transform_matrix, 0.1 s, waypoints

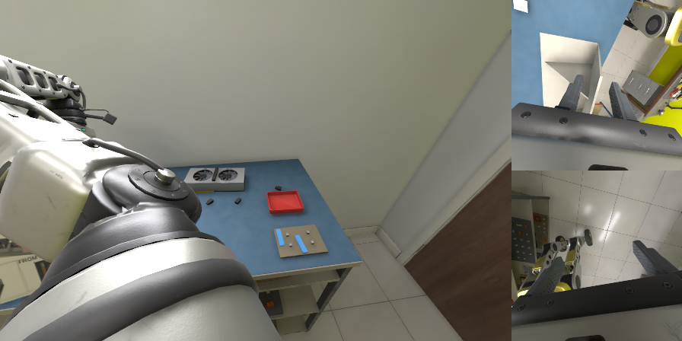R 280 -356 1143, 0 0 -100, 0 -100 0, 110. L -95 619 1095, -10 -49 -87, -18 -85 50, 43. Base. Head 57 36. Camera 87 74 1358, 44 68 -58, 84 -54 0
right matrix: 1.000 0.000 0.000 0.280 0.000 -1.000 0.000 -0.356 0.000 0.000 -1.000 1.143; gripper: 0.110
left matrix: 0.979 -0.178 -0.100 -0.095 -0.204 -0.849 -0.487 0.619 0.001 0.498 -0.867 1.095; gripper: 0.043
base: 0.000 0.000 0.000
head: 1.000 0.620

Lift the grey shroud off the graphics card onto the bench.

right matrix: 1.000 0.000 0.000 0.279 0.000 -1.000 0.000 -0.356 0.000 0.000 -1.000 1.142
left matrix: 0.978 -0.180 -0.104 -0.094 -0.208 -0.849 -0.485 0.619 -0.001 0.496 -0.868 1.095; gripper: 0.056
head: 0.997 0.620
